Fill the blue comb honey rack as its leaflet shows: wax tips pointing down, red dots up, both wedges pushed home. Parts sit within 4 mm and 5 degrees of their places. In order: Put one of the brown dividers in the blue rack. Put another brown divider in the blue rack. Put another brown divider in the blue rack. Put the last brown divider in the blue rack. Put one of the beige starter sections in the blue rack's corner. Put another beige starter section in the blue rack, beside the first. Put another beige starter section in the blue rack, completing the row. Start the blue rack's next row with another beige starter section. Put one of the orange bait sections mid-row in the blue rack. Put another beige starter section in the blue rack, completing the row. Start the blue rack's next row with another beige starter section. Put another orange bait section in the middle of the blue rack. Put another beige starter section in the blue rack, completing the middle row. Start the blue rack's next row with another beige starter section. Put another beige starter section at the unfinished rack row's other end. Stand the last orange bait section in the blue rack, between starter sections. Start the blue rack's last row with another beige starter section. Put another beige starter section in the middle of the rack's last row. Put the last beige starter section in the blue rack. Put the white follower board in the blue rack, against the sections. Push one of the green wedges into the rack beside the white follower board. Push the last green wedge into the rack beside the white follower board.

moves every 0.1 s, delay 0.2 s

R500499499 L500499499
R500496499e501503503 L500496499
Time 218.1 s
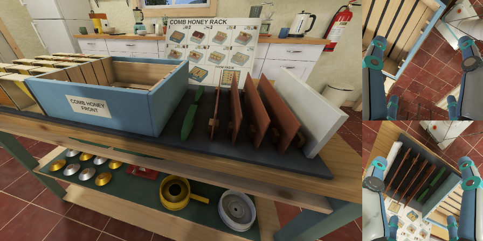C535 R536468301500600501411500545126t500427623i572500623m500572623r428500623e583428248 L450479317500600500590500456126t500573623i573500623m500427623r427500623e382439298 E526535

R499490499e503507507 L500490499e500499504
R499484499e503504509 L500483499e500496506
R500477499e501499508 L499478499e500491506
R500473499e498495507 L499473499e502488505
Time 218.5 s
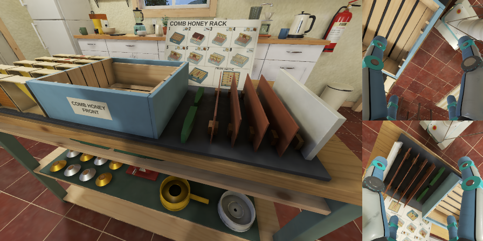C535 R536468301500600501411500545126t500427623i572500623m500572623r428500623e584433250 L450478317500600500590500456126t500573623i573500623m500427623r427500623e382442299 E526535

R500475499e498493505 L499475499e502488505
R499479499e498491504 L500479499e501487504
R499481500e499490503 L500481500e501487503
R500481499e499490503 L500481499e501487503
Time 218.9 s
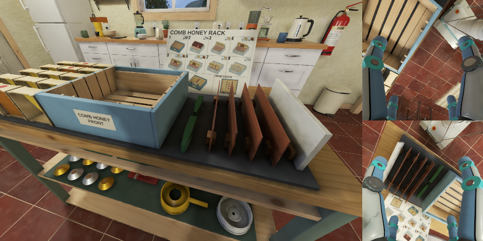C535 R536466301500600501411500545126t500427623i572500623m500572623r428500623e583439253 L450477317500600500590500456126t500573623i573500623m500427623r427500623e383445301 E526535

R499480499e499489503 L500480499e501488503
R500480499e498490503 L500480499e501488504
R500481500e498491504 L500481500e501489504
R500482499e499492504 L500482500e501490504
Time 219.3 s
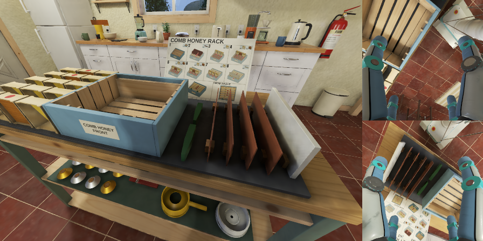C535 R536466301500600501411500545126t500427623i572500623m500572623r428500623e582443254 L450477317500600501590500456126t500573623i573500623m500427623r427500623e384448303 E526535

R499486499e500492503 L500486499e500492504
Le500499504
L499498499
hold
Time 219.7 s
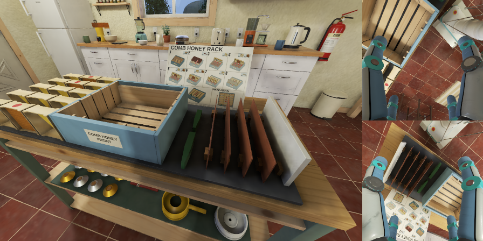C535 R536469301500600501411500545126t500427623i572500623m500572623r428500623e582447255 L451480317500600501590500456126t500573623i573500623m500427623r427500623e384452305 E526535

hold
hold
R500498499
B500500503
B499500509
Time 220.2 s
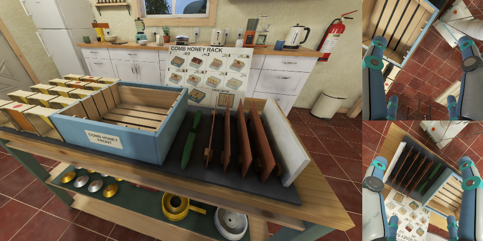C535 R536469301500600501411500545126t500427623i572500623m500572623r428500623e582447255 L450479317500600501590500456126t500573623i573500623m500427623r427500623e384453305 E526535

B497500517
B496500525
L498498497 B495501531
R498498499 B494502537
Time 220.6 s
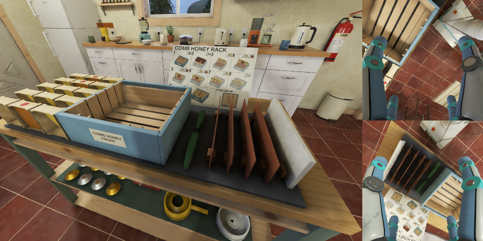C535 R536469301500600501411500545126t500427623i572500623m500572623r428500623e582447255 L450479317500600500590500456126t500573623i573500623m500427623r427500623e384453305 E526535

B494503543
L499499500 B493504550
B491505557
B490507564
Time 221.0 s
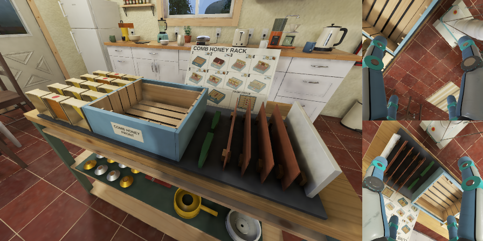C535 R536469301500600501411500545126t500427623i572500623m500572623r428500623e582447255 L450479317500600500590500456126t500573623i573500623m500427623r427500623e384453305 E526535

B490509572
R499499501 L499499500 B489510579
B489512584
B489514590
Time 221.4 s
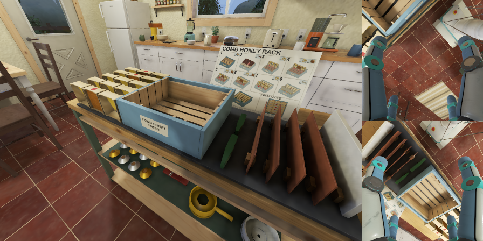C535 R536469302500600501411500545126t500427623i572500623m500572623r428500623e582447255 L450479317500600500590500456126t500573623i573500623m500427623r427500623e384453305 E526535

R500499499500499500500 B488516594
R500499500 B488518599
L499498499 B488520606
B489522609
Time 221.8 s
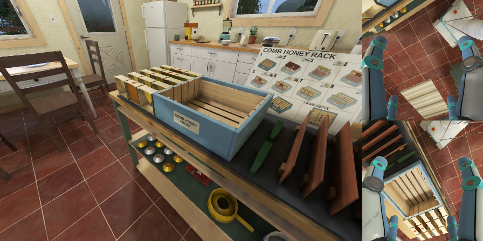C535 R536469302500600500411500545126t500427623i572500623m500572623r428500623e582447256 L450479317500600500590500456126t500573623i573500623m500427623r427500623e384453305 E526535

B491524609
R500499500 L501499500500499500500 B491526612
B492528609
L500499499 B492530606
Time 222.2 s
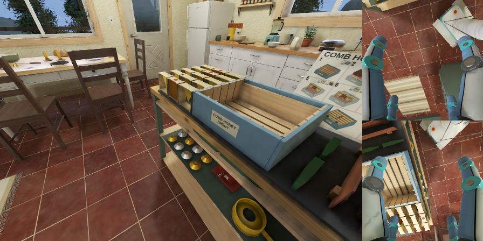C535 R536469302500600500410500545126t500427623i572500623m500572623r428500623e582447256 L450479317500600501590500456126t500573623i573500623m500427623r427500623e384452304 E526535

B492532600
B492535595
B492537597
L499499500 B492539590
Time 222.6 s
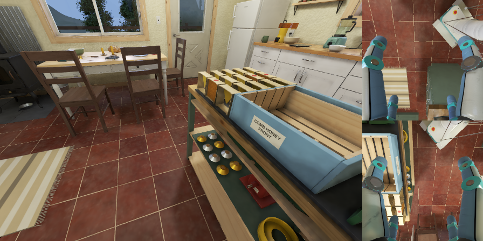C535 R536468302500600501410500545126t500427623i572500623m500572623r428500623e581447256 L450479317500600501590500457126t500573623i573500623m500427623r427500623e384452304 E526535

B492542582
B492543581
B493546572
B494548561
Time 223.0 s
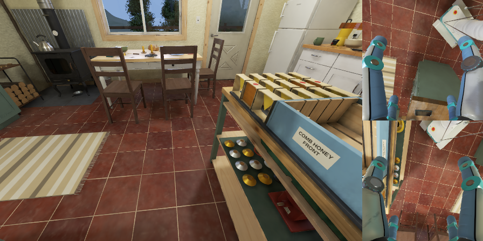C535 R536468302500600501410500545126t500427623i572500623m500572623r428500623e581447256 L450479317500600501590500457126t500573623i573500623m500427623r427500623e384452304 E526535

L501499500500501500500 B494549556
B494552540
R501499500500501500500 L501499500 B495554531
L501498499 B495554534
